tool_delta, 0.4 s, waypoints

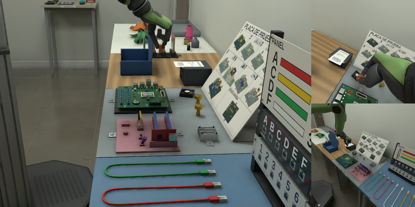R 22 283 1194, 2 98 18, 100 -3 5, 0, tips 15 38 124, 16 56 125, 7 45 62, -10 43 56. Base. Camera 1273, 1 39 92, 100 -2 0

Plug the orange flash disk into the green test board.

R487498572500500500501t501513496i502487495m500500500r500499500 B500500500
